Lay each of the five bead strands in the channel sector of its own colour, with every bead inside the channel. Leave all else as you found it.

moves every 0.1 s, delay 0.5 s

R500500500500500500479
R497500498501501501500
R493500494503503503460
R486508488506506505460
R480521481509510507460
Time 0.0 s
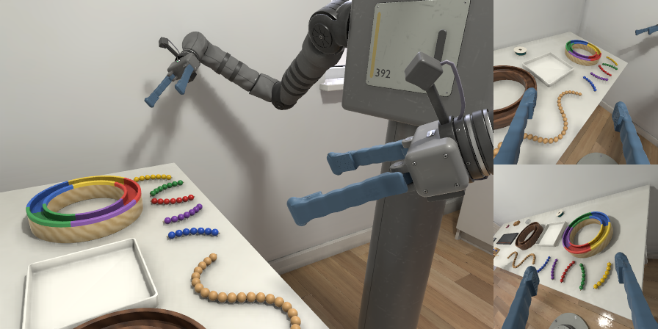C521 R438548505471549418422537550124e530555554 L521548355425546547549492587124e650533305

R476535476510512508460
R476546473509512508460
R476552474509512508470e511533471
R477557475508511507484e512534467
R478558477508512507500
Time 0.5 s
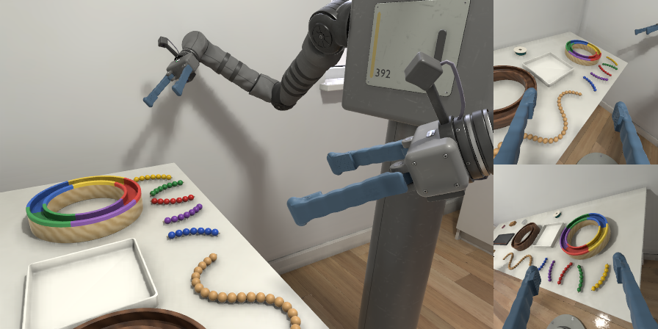C521 R436548503467551420422534553108e530555553 L521548355425546547549492587124e650533305

R479560478508512507500
R479558480508512507500
R479556482508512507500e512529460
R481548485507511506500e509525462
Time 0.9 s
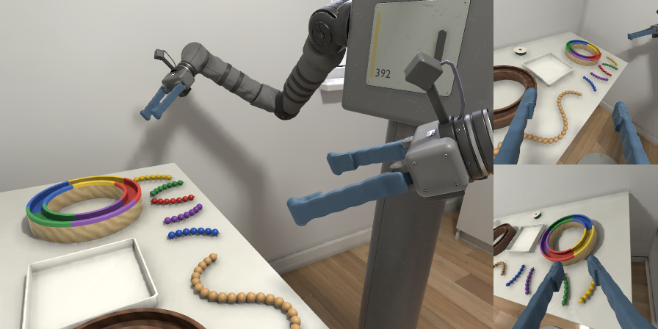C521 R428561496454555431428521566039e532563547 L521548355425546547549492587124e650533305

R485539489506509505500e507520467
R490526493504507503500
R494514497
hold
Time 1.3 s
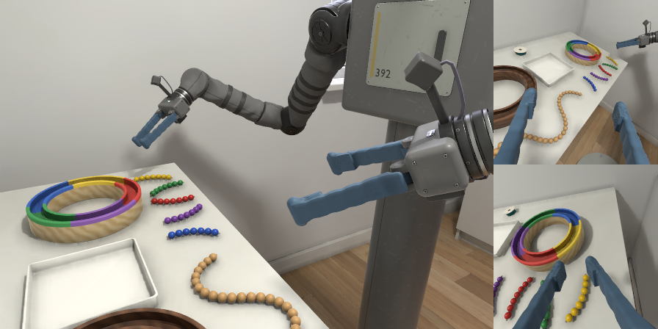C521 R421580488441557443435510576034e536574536 L521548355425546547549492587124e650533305

hold
hold
hold
R500506501
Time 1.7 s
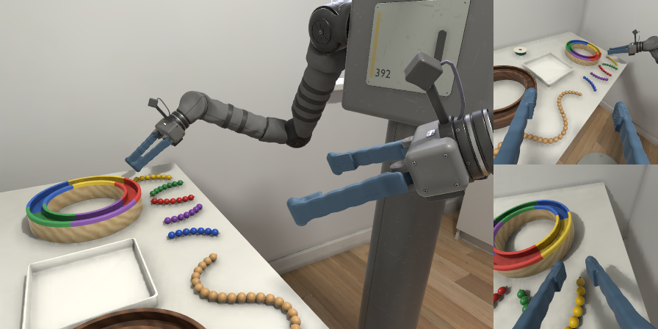C521 R416593484432557453443501582034e539580525 L521548355425546547549492587124e650533305

R500512502
R500517502
R501518501
R500515501
R500511500
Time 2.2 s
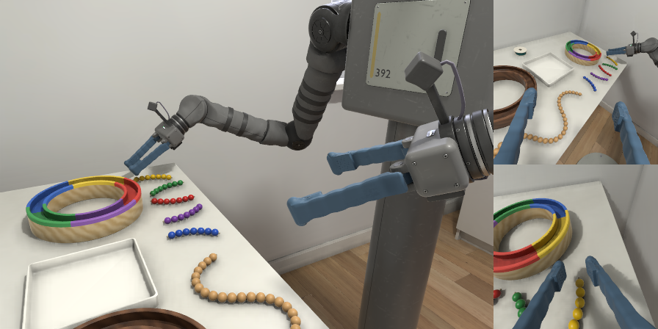C521 R415595484431557455445500583034e539581524 L521548355425546547549492587124e650533305

R500506500
hold
hold
R500501500500500500477
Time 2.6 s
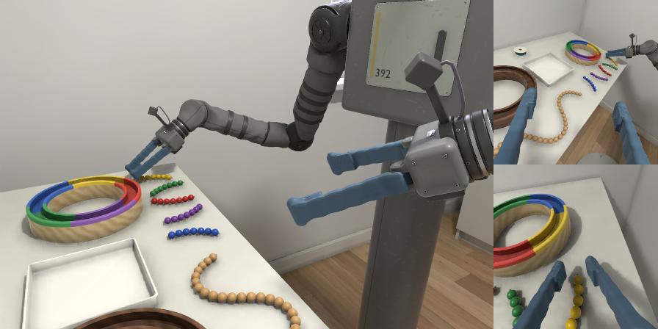C521 R415599484431557455445500583034e540582523 L521548355425546547549492587124e650533305

R500500500
hold
hold
hold
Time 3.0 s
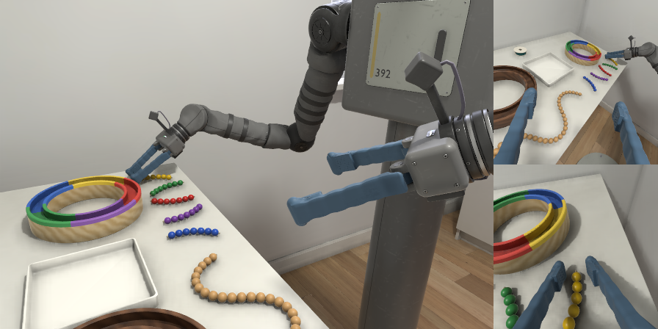C521 R415602484431557455445500583034e541582522 L521548355425546547549492587124e650533305

hold
hold
R500500500500500500497
R500500500500500500506
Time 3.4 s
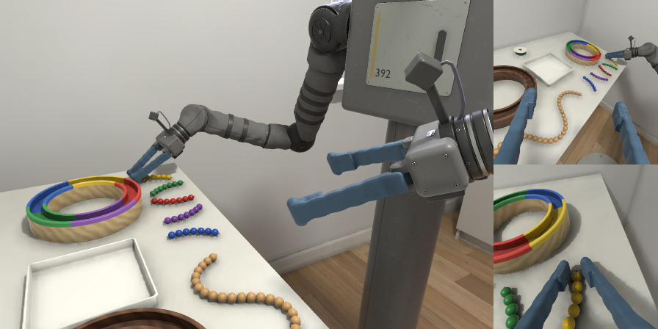C521 R415602484431557455445500583013e541582522 L521548355425546547549492587124e650533305

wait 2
R500491499500499500500
R499481497
R498470496500498500500e489494509
R498463494500498500500e486493510
R498460493500497500500e484491511
R499459491500497500500
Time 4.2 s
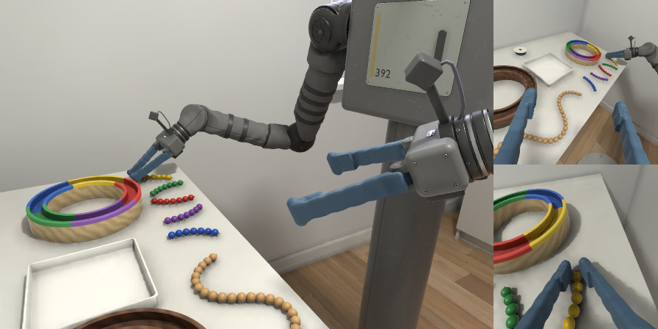C521 R415602484431557455445500583013e541582522 L521548355425546547549492587124e650533305

R499460490500497500500
R500460488499497500500
R501459485499497500500
R501457481499496500500
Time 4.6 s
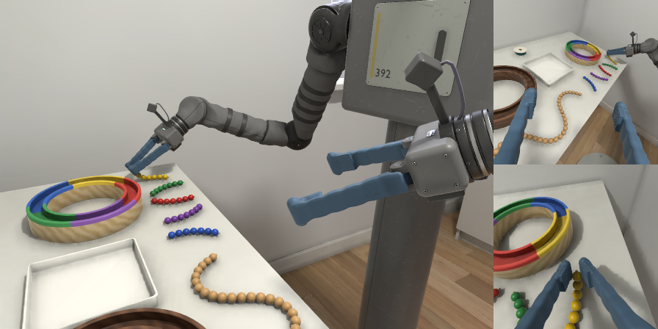C521 R415594483432557454444500583013e539581524 L521548355425546547549492587124e650533305

R500456473500496501500e473488505
R500459466500496501500e470489500
R498468463500496501500
R496479464
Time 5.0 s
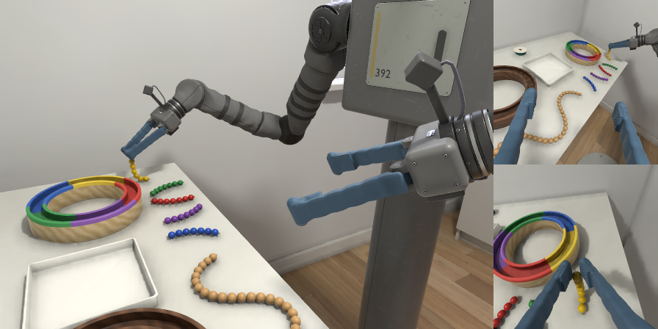C521 R414581480433557452441500581013e533577528 L521548355425546547549492587124e650533305

R495491470
R495497477499498500500e487496496
R497500485499499500500e493497499
hold
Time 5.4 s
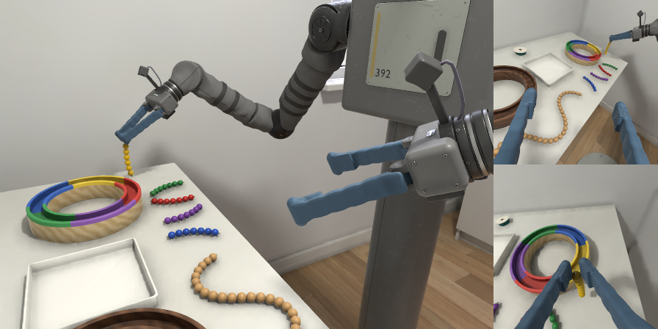C521 R415568473435556449438500579013e525573531 L521548355425546547549492587124e650533305

hold
hold
hold
hold
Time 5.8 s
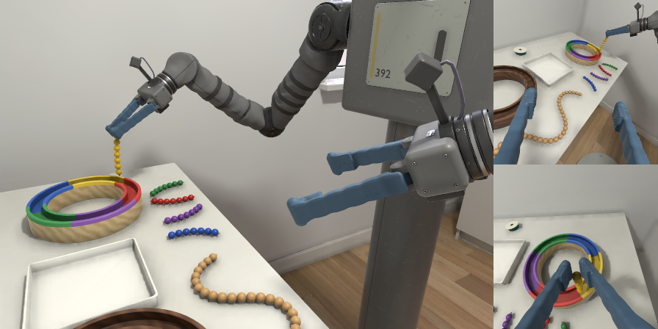C521 R414563462436556447436500577013e518572528 L521548355425546547549492587124e650533305

hold
hold
hold
hold
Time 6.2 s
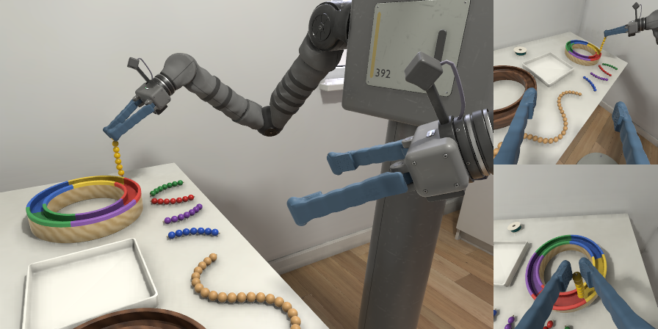C521 R413563460437556446436500577013e517571529 L521548355425546547549492587124e650533305

hold
hold
hold
hold
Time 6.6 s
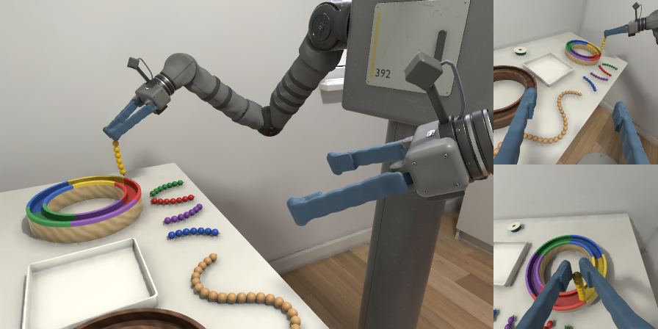C521 R413563460436556446436500576013e517571529 L521548355425546547549492587124e650533305

hold
hold
hold
hold
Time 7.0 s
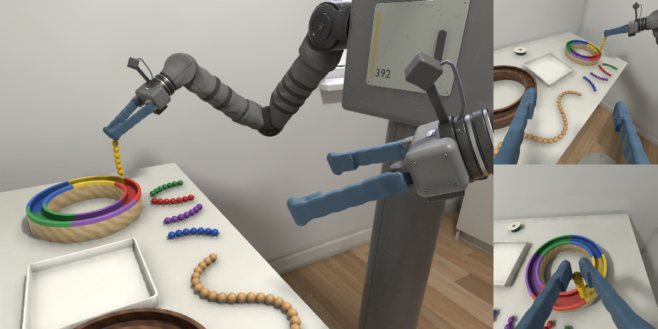C521 R413563460436556446436500576013e517571529 L521548355425546547549492587124e650533305

hold
hold
hold
hold
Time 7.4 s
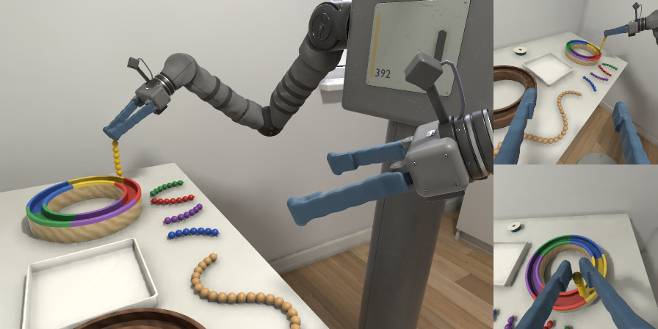C521 R413563460436556446436500576013e517571529 L521548355425546547549492587124e650533305

hold
hold
hold
hold
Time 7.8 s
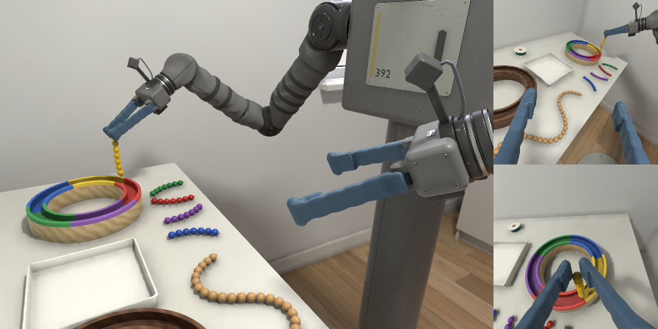C521 R413563460436556446436500576013e517571529 L521548355425546547549492587124e650533305

hold
hold
hold
hold
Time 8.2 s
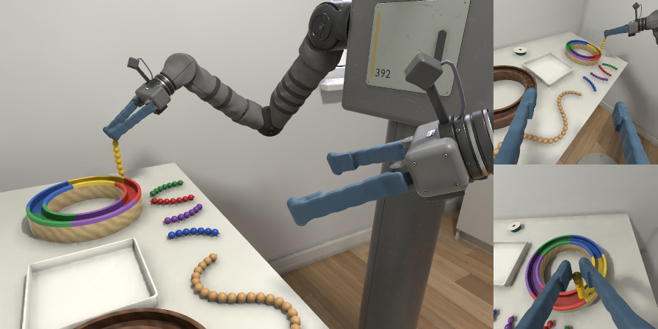C521 R413563460436556446436500576013e517571529 L521548355425546547549492587124e650533305

hold
hold
hold
R498510500
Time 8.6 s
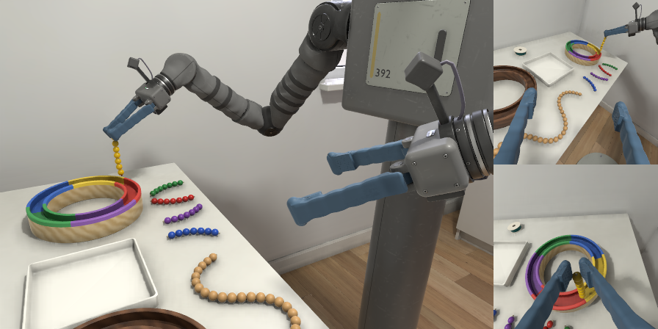C521 R413563460436556446436500576013e517571529 L521548355425546547549492587124e650533305

R495519500500501501500
R487525503500502501500
R479524506499503501500
R472520507499503501500
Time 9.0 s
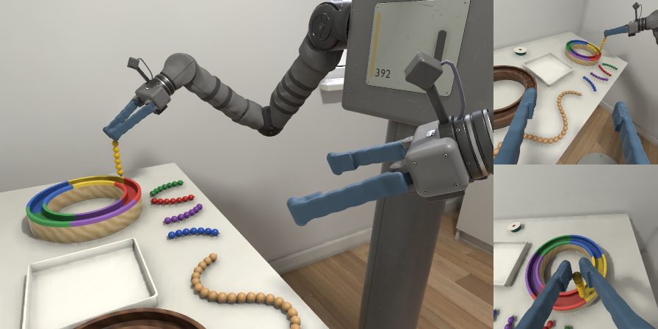C521 R413563460436556446436500576013e517571529 L521548355425546547549492587124e650533305

R468518506499503501500
R467518503500503501500
R468520500500503501500e487503481
R470523498500503501500e488504479
